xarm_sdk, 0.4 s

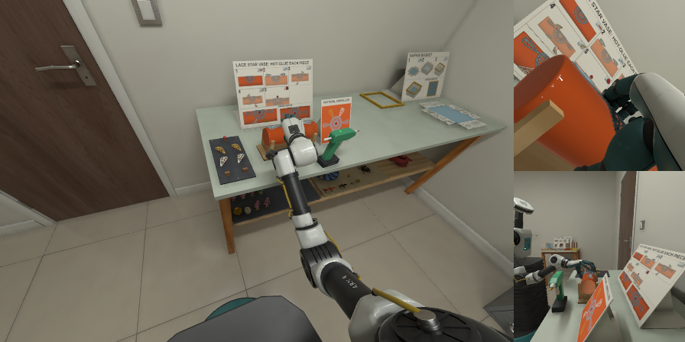R 680 -377 94, 62 -35 -70, 75 -1 66, 73, tips 15 2 124, 21 89 125, 4 90 125, -13 87 122, -26 83 111. Base. Camera 162 -33 506, 62 -27 -73, -34 -94 6
arm.set_servo_cartesian([680.1, -377.0, 93.8, 136.8, 14.8, 75.5])
arm.set_gripper_position(644)
arm.move_thumb(14.8, 1.7, 124.3)
arm.move_index(20.8, 89.3, 125.3)
arm.move_middle(3.8, 89.5, 125.0)
arm.move_ring(-12.6, 87.3, 121.6)
arm.move_little(-26.5, 83.5, 110.7)
base.move(0.0, 0.0, 0.0)

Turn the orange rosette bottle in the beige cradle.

arm.set_servo_cartesian([684.1, -376.2, 92.6, 163.6, 19.0, 83.4])
arm.set_gripper_position(512)
arm.move_thumb(15.4, 19.9, 124.2)
arm.move_index(20.7, 81.4, 125.4)
arm.move_middle(3.9, 83.8, 124.5)
arm.move_ring(-12.4, 84.2, 121.6)
arm.move_little(-27.7, 87.9, 109.0)
